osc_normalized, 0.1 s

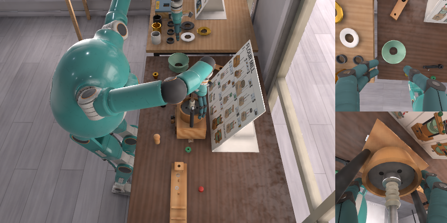R 445 -60 146, -24 -22 -94, 66 -75 0, 124, tips 0 -71 146, 12 70 147, -12 70 147. L 366 383 229, 3 0 -100, 3 -100 0, 54, tips 0 36 145, 12 -35 146, -12 -35 147. Base. Camera 413 -934 1221, -6 62 -79, 100 5 -3

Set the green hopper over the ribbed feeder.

[0.000, 0.000, 0.000, 0.000, 0.000, 0.000, -0.97, 0.000, 0.000, 0.000, 0.000, 0.000, 0.000, 0.000, 0.000, 0.000, 0.001, 0.000, -0.055, 0.001, -0.002, -0.070, 0.14, 0.000, 0.000, 0.000, 0.000, 0.000, 0.000, 0.000, 0.000, 0.000, 0.000, 0.000, 0.000]
